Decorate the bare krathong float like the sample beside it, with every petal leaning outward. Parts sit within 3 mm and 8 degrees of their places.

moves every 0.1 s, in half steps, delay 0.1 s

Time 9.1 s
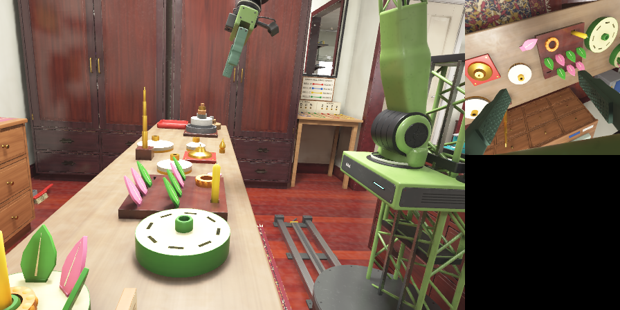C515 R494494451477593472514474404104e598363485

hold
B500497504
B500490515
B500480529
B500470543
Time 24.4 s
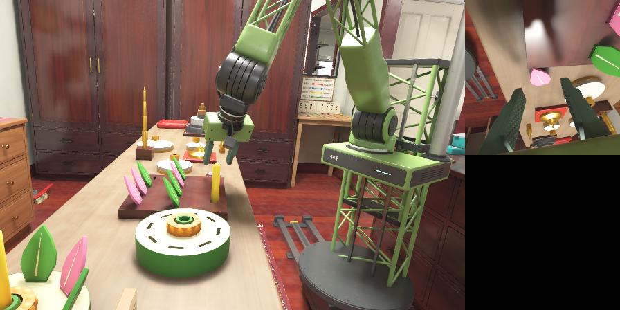C515 R489556438480588543407497462053e550406456

R495536521508494499500
R497520510
R498506505
hold
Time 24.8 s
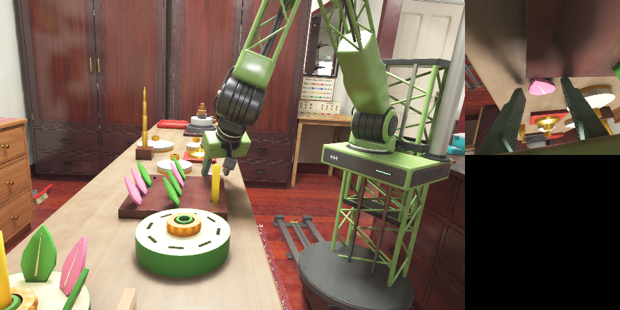C515 R488564443478585548409501458053e546412453

hold
hold
R498510505503500501491
R495518510503500503500
R495518508503500503500
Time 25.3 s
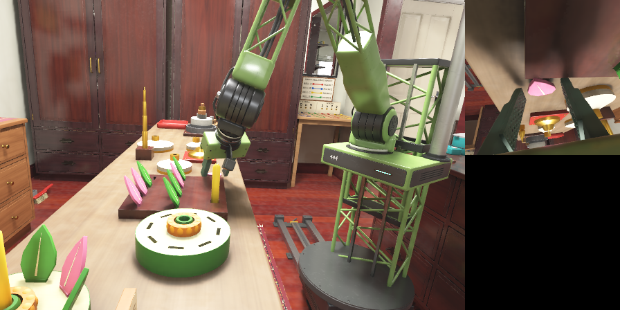C515 R488565444478584549409500458049e545412452

R498508505
hold
hold
R500502500500500500491
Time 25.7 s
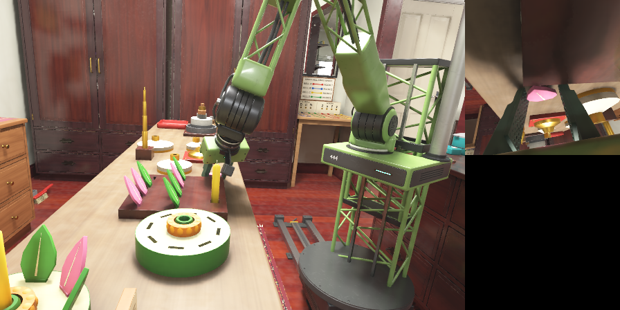C515 R487567445476583550409500458043e544414451

hold
hold
hold
hold
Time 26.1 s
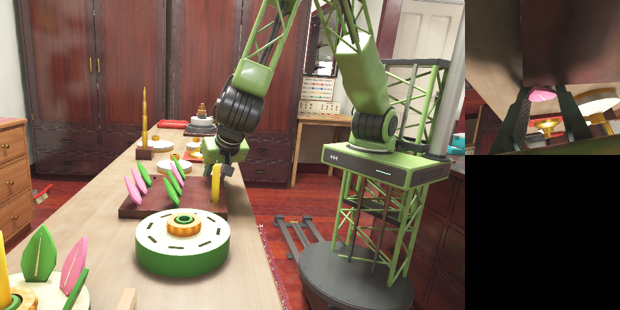C515 R487568445477583550409500458035e543414451

hold
R501478497497500499500
R501452491495502498500
R502428476490502495500
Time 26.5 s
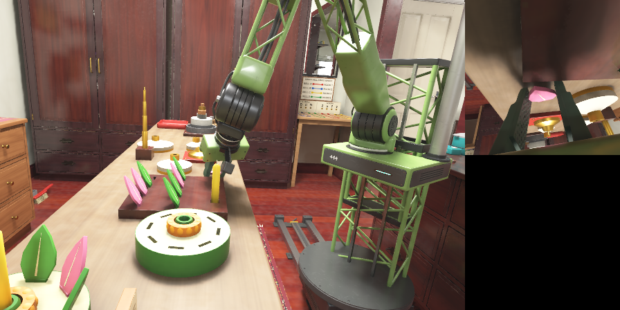C515 R487565444477584549409500458034e544413452

R501420457484502491500
R505418437481502490500
R504426418480500490500
R504440405478496491500
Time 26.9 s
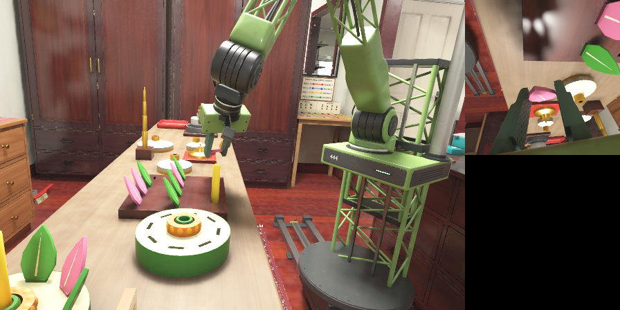C515 R488547433483590539409501459034e552403459

R502446399478492491500
R502458393480492490500
R502466389479490489500
R503472386477490489500
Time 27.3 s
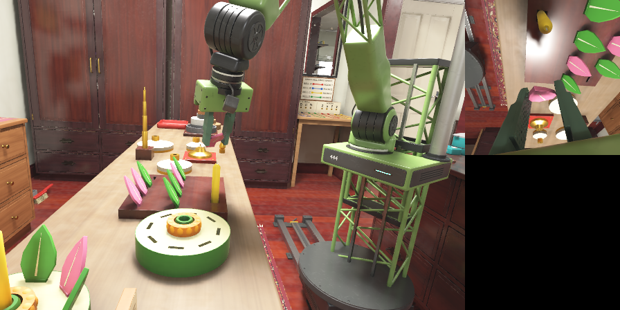C515 R489536411488596524411501454034e558400458

R503476384478490491500
R504486382478488491500
R504492382477486489500
R504498382476486487500
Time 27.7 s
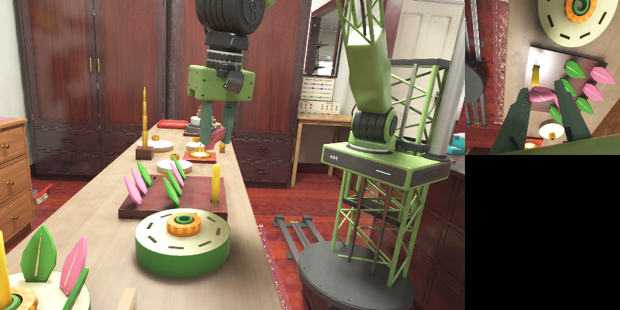C515 R490531385495600507415499447034e558403452

R504508382477486485500
R507520385477486485500
R507536389475486484500
R508552404474486480500
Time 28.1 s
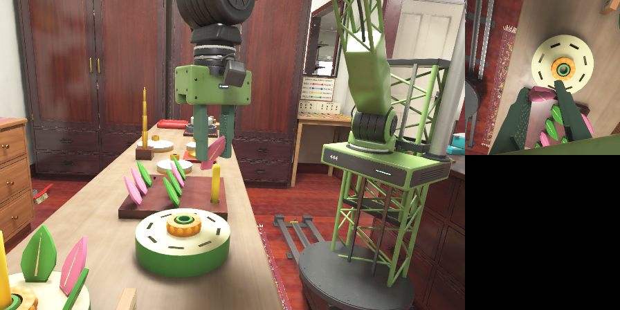C515 R492533360506599491422499438034e555412443

R507568421477488477500
R505572449482490479500
R504566471486494484500
R500546489
